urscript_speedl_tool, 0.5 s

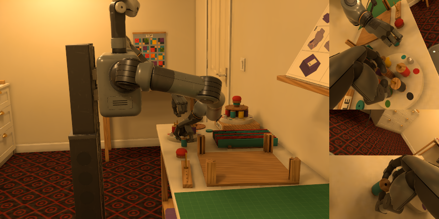R 87 530 1631, -1 100 0, -72 0 69, 15, tips 17 23 108, 26 65 109, 6 43 75, -13 40 66. L 66 451 1825, 0 100 -3, -46 2 89, 5, tips 17 -31 108, 25 -60 109, 6 -43 68, -13 -41 61. Base. Camera 560, 0 22 98, 100 2 0

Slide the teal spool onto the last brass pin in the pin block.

speedl(in_tool([0.117, -0.101, -0.107, 0.01, 0.00, -0.70]), a=5) # right
rq_move(255) # right
set_thumb([0.001, 0.008, -0.003]) # right
set_index([0.000, -0.007, -0.005]) # right
set_middle([0.000, 0.000, -0.008]) # right
set_ring([0.000, 0.000, -0.007]) # right
speedl(in_tool([-0.156, -0.092, -0.084, -0.02, -0.01, 0.02]), a=5) # left
rq_move(243) # left
set_thumb([0.000, 0.000, 0.000]) # left
set_index([0.000, 0.000, 0.000]) # left
set_middle([0.000, -0.001, 0.008]) # left
set_ring([0.000, 0.000, 0.004]) # left
set_base([0.000, 0.000, 0.002])
